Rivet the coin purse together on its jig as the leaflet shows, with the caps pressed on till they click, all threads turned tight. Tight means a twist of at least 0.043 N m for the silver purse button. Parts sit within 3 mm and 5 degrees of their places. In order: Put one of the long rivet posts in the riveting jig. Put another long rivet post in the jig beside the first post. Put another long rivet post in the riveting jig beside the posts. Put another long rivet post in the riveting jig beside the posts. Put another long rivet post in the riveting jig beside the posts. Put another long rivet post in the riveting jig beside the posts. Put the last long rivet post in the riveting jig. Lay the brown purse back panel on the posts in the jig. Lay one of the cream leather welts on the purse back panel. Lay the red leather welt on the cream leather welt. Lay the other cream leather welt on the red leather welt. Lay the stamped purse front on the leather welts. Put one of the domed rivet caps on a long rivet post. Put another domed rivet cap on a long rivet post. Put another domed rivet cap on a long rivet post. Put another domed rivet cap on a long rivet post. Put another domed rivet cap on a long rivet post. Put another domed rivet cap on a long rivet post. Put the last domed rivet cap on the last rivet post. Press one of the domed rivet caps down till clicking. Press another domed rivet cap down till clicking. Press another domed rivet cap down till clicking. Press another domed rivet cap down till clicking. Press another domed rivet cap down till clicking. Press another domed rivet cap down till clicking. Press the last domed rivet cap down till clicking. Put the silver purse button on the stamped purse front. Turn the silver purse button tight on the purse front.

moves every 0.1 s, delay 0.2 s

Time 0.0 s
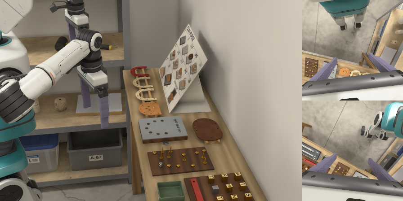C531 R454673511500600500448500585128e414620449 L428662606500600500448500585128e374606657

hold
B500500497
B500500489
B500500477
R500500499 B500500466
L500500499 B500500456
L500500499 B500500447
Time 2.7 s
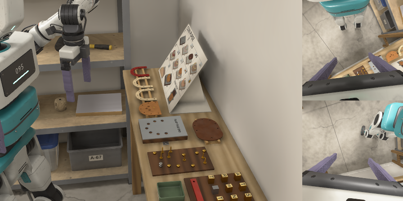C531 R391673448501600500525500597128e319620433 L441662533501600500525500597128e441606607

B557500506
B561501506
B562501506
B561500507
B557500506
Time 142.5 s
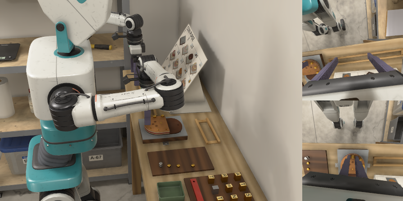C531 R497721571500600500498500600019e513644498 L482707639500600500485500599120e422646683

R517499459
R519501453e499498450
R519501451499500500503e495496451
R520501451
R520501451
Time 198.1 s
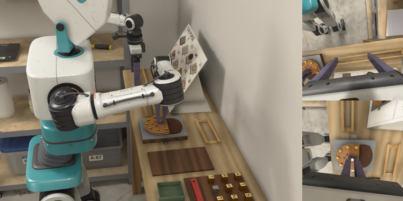C531 R510724574500600500598500481012e512641501 L482707638500600500485500599120e422646683

R500500500500553500500
R499500500500553500500
R499500500500553500500e498492502
R500500500500553500500
R500500500500553500500
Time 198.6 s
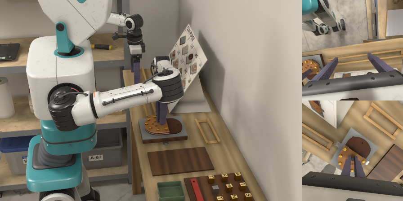C531 R510724574500600500538500407012e512638502 L482707638500600500485500599120e422646683

R500500500500553500500
R500500500500553500500
R500500500500553500500e496488503
R500500500500549500500
R500500500500531500500
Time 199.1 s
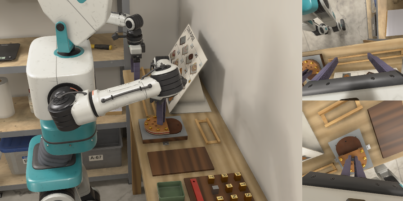C531 R510724574500600500443500418012e510633503 L482707638500600500485500599120e422646683

hold
hold
R500500500500500500500
hold
R500500500500500500510
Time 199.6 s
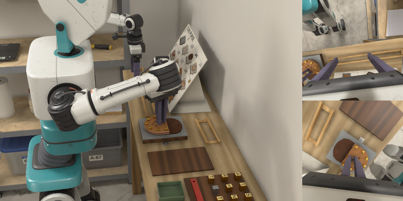C531 R510724574500600500417500445012e510631503 L482707638500600500485500599120e422646683

R500500500500500500509
hold
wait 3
R500500500500496500500
R500500500500478500500
R500500500500458500500
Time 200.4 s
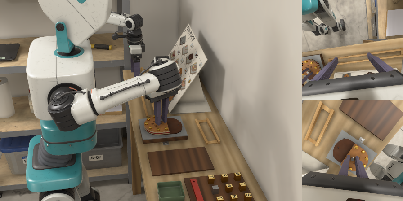C531 R510724574500600500417500444021e510632503 L482707638500600500485500599120e422646683

R500500500500449500500
R500500500500448500500
R500500500500447500500
R500500500500447500500
R500500500500447500500
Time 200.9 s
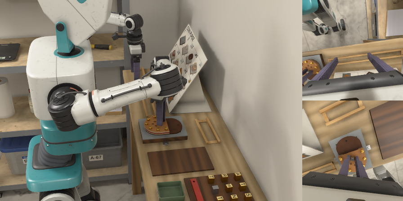C531 R510724574500600500483500401021e511636502 L482707638500600500485500599120e422646683

R500500500500447500500
R500501500500447500500
R501500500500447500500
R500500500500447500500
R500500500500447500500
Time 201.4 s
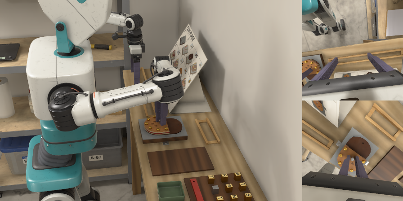C531 R510724574500600500574500433021e512640501 L482707639500600500485500599120e422646683

R500500500500447500500e501503498
R500500500500447500500
R499500500500447500500
R500501500500447500500
R500500500500448500500
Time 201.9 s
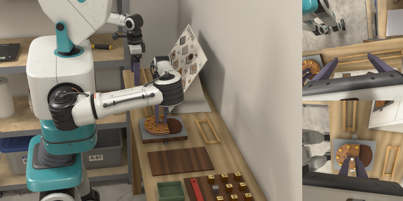C531 R510724574500600500597500525021e513643500 L482707639500600500485500599120e422646683

R500500500500448500500
R500500500500447500500
R500500500500447500500
R500500500499447500500
R500500500499447500500
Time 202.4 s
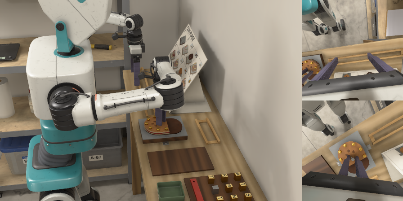C531 R510724574500600500532499595021e513646500 L482707638500600500485500599120e422646683

R500500501500447500500e500501499
R500500500500447500500
R500500500500447500500
R500500500500451500500
R500500500500469500500
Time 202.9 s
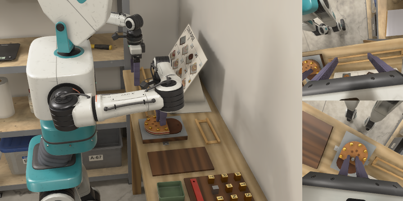C531 R510724574500600500438500578021e513647500 L482707638500600500485500599120e422646683

hold
hold
R500500500500500500479
hold
hold
hold
